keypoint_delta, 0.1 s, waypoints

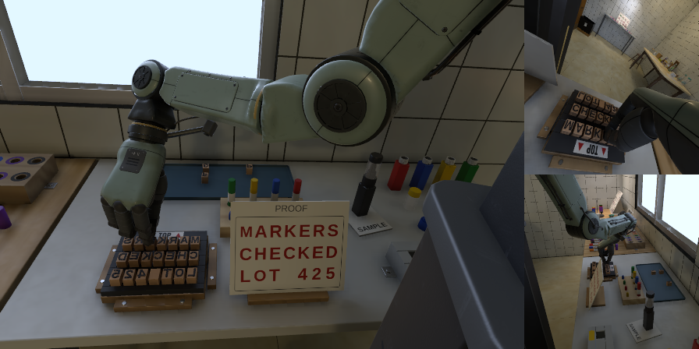R -173 410 423, -1 100 1, -21 1 -98, 0, tips 18 51 148, 22 65 151, 8 52 84, -13 49 75. Base. Camera 470, 4 54 84, 100 -8 0

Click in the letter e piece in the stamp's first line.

R500518502502500499501500499t503512496i503480493m500500494r500501496 B500500500
